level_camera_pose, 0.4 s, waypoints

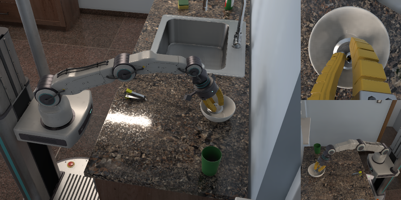R 257 1065 1072, 46 89 0, 44 -23 -87, 20. Camera 1132, -2 69 72, 100 2 0
R564766518546589500544477413020

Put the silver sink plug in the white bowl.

R566775518546589500544477413002
